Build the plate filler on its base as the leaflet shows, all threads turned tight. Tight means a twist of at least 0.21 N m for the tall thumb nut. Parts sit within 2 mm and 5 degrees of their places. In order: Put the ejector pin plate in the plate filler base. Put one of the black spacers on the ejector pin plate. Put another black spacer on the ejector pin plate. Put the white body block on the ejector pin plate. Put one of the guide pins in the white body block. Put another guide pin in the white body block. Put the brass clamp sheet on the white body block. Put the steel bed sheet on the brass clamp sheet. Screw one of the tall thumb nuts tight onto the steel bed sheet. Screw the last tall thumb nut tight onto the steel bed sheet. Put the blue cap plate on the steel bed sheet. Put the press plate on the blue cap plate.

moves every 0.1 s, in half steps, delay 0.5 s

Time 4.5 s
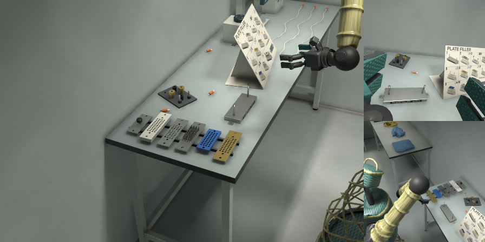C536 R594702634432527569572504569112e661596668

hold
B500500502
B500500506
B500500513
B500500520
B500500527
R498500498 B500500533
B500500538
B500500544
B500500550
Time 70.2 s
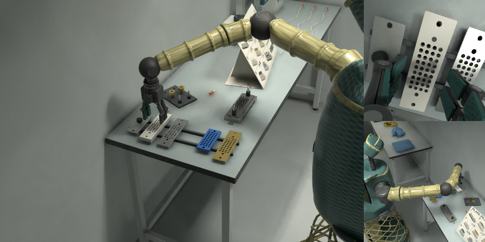C536 R457765634500600500590501457066e571682662

R501532498e497518500
R501532498e496516499
R500528500e494514498
R498526499e494516498
R498520499
R501514498
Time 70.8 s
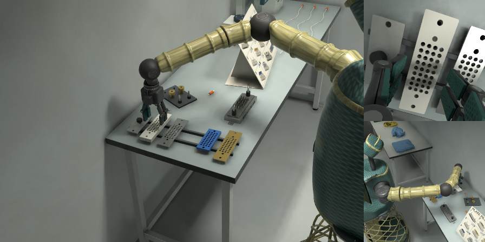C536 R457768634500600500590501456066e571684662

R501506498
hold
R500500500
R500498500500500500481
R500498500
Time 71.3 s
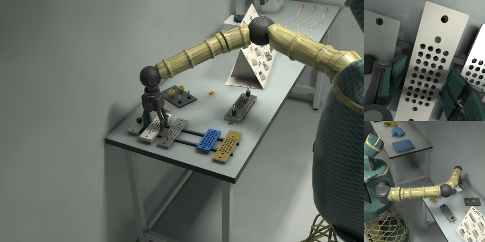C536 R457776634500600500590501456066e570688662

hold
hold
hold
hold
R500482500
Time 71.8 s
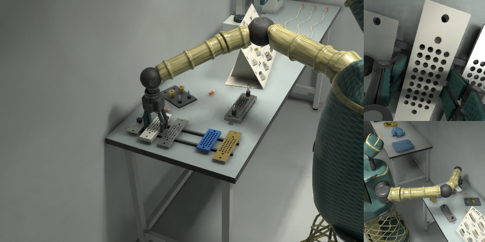C536 R457777634500600500590501456062e570689662

R500462500
R507438501e512472507
R518424504e524466514
R537418511e540458524
R558426520e560458534
R577438528e573466542
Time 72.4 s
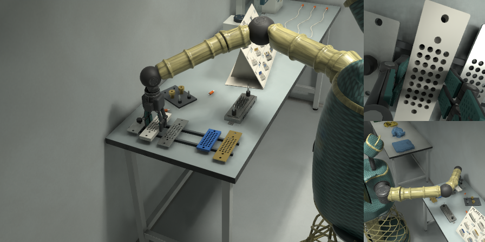C536 R457774634499600500590501456056e570688662

R588452531500502497500e582476544
R595466531
R597474533
R601478533500502500500e596492540
R601482533e600500538
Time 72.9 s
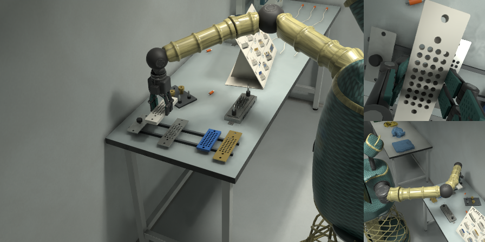C536 R467755637499600501590501456056e579678667

R601486533498502499500e599500532
R601488533e600502528
R601492533500502497500e603508525
R601494533e604510520
R602498535e604514516
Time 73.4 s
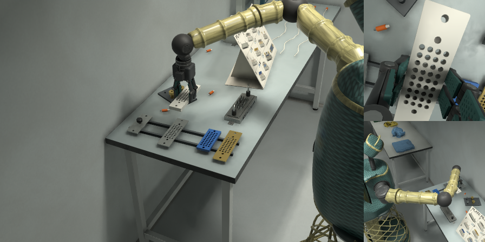C536 R493747646499600501589502455056e604673679

R601502533e605518512
R601508533498502499500e606524507
R598512534e603524502
R591518530501502498500e595526498
R579526526501502498500e582528496
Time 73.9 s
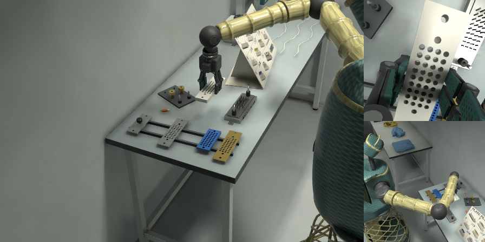C536 R520745655499600501589501454056e633674687

R553532516e554524496
R528532509
R510526503
R503516500
R500506497
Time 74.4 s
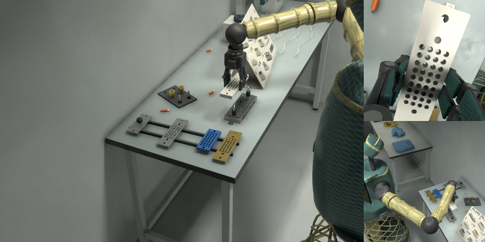C536 R546748664499600501588501452056e661680688

hold
hold
hold
hold
R500500500
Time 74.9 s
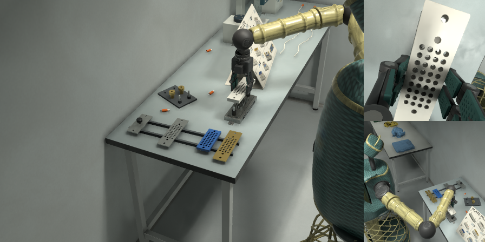C536 R552756666500600500588500452056e669684688

R500504500
R501508498
R501510498
R501508498
R498506499
R498504499
R500504497
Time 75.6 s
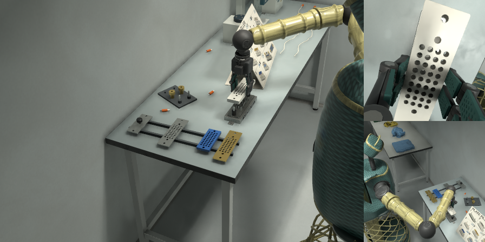C536 R552757666500600500588500452056e669685688

R501504498
R501504498
R498504499
R498506499
R500508500
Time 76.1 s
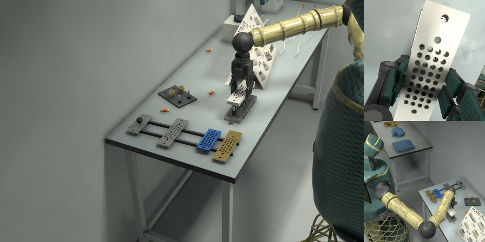C536 R552759666500600500588500452056e669685688

R501506498
R500504497
R500502497
R500502500
hold
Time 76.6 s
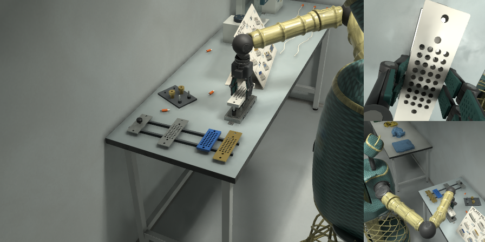C536 R552761666500600500588500452056e669685688

hold
hold
R498498499
hold
R500498497
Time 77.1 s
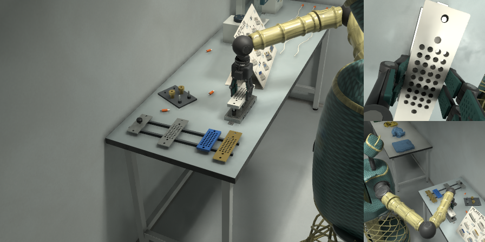C536 R552763666500600500588500452056e669686688

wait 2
R501498498
hold
R503498500
R500500500
R500504500
R498508499
R498510499
R500510497
R501510498
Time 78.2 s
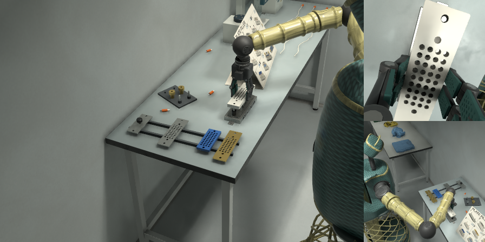C536 R552763666500600500588501452056e669686688

R501508498
R498506499
R498504499
R498502499
R501500498
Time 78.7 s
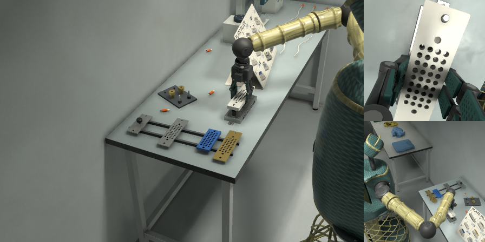C536 R552766666500600500588500452056e668686688

hold
hold
hold
R498500499500500500510
hold
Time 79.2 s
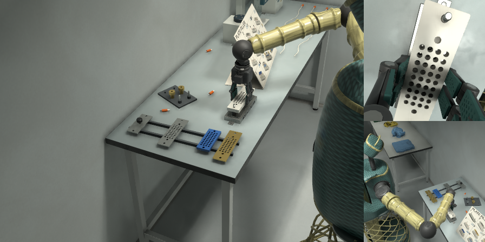C536 R552768666500600500588500452056e668687688

hold
hold
R501490498
R501474498
R498454499502502501500e504496498
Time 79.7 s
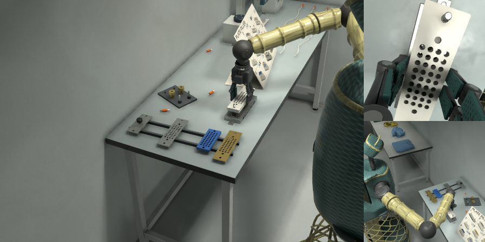C536 R552768666500600500588500452066e668687688

R493438499500504503500e504494498
R486438502501510506460
R479448504504518511460
R472462506506524515460
R465472508506528518474
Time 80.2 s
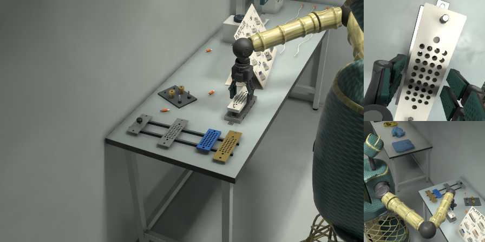C536 R552762666499600501588501452066e669686688

R461480508505530519500
R461486508505532519500
R461492508507532521500
R461494508507530521500
R464496507507530521500
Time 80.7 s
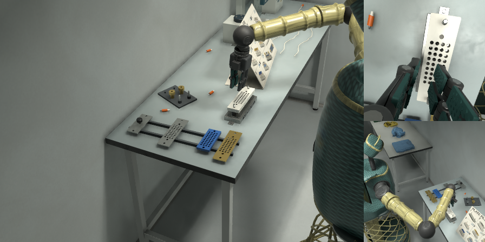C536 R547750668490599504579510439019e670684688

R463496509507532521500e488508503
R460494509507532521500
R457496509507532521500
R454496510505528519500
R450496512505524517500
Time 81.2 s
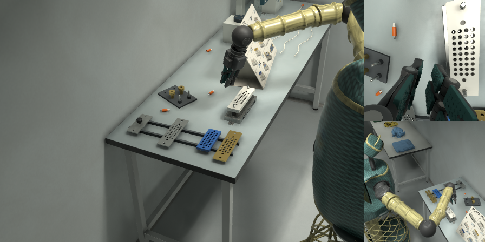C536 R536748670475596515554527420017e668682688

R442496513503520512500
R429498516500516510500
R426500516494516508500e436498501
R430502514489520511500
R439504513485524513500
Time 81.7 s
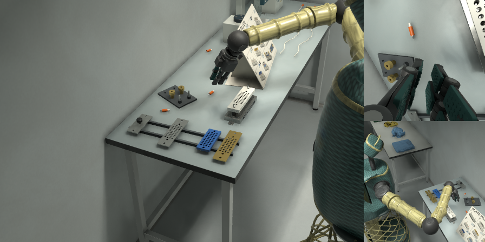C536 R524747673464589529524538411017e661683688

R446504511483526515500
R450504509482528516500
R451506510482528516500
R453510511482528516500e473518499
R453516509479528517500
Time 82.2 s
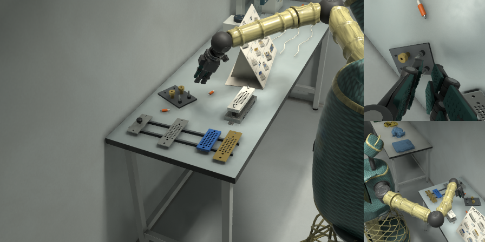C536 R506747678461587531503535406017e645681689

R455524508480528515500
R460530509485524513500
R468538505489520511500
R479542504493514509500
R490538500496506505500e490522500
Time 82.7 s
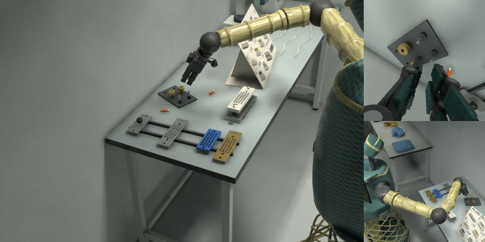C536 R492749681456586526474516405017e635683688

R497524500499502502500
R498512499
hold
hold
hold
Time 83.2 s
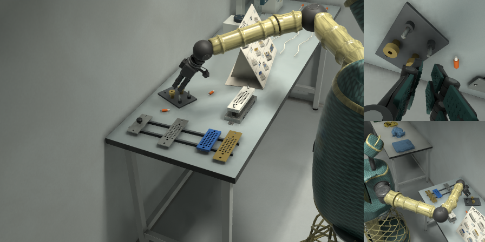C536 R483759683452584524456501410017e628688687

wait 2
R492512504
R484524508
R485532506
R492532504
R497524500
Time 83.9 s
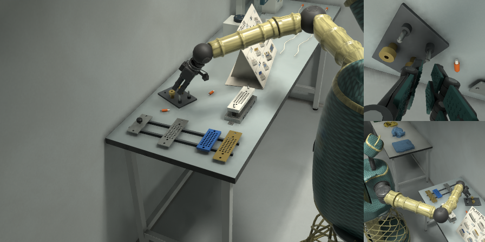C536 R483762683452584524456501410017e627690687

R498516499
hold
hold
R501498498500500500483
hold
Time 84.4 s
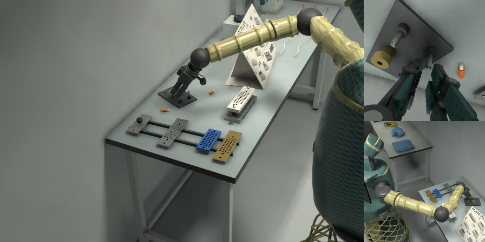C536 R480769685452584524456501410017e624692687

hold
hold
hold
hold
R498482499e504500501
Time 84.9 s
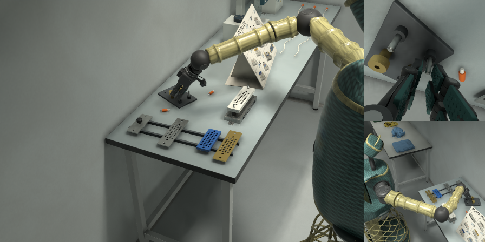C536 R480770685452584524455501410014e623693687

R498464499e504494501
R501452498e507482501
R502446497e507482501
R508436493500498500500
R517430491500496500500
R542432479500492500500
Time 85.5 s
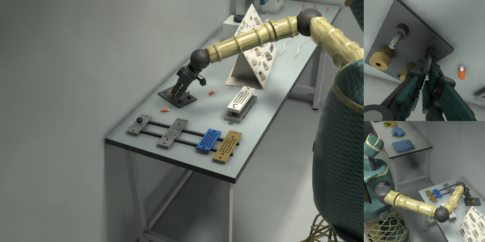C536 R480768685452584524456500410007e624693687

R564440467500488500500e569486509
R582454460500484500500e585494508
R591468455498482499500e592498506
R597480451498480499500e599508504
R597484451498480499500
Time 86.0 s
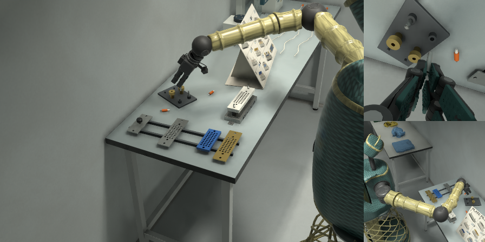C536 R483752683451584523457500409007e628687687

R597492451498480499500
R598498450500480497500
R598504450500480497500
R597508451498480499500
R591520455498482499500
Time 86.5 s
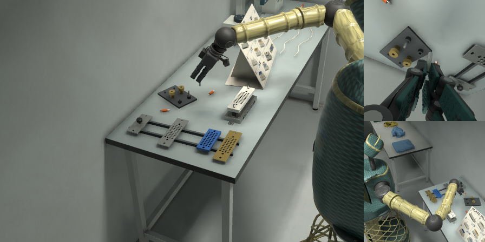C536 R509741670448584515474501403007e656686689

R578528462500484500500
R551536474500488500500
R525540484498494499500
R509532492
R502520497
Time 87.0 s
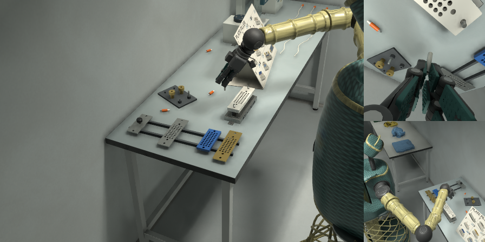C536 R535743657446584505491501400007e682690685

R503508500
R500502500
R498500499
hold
hold
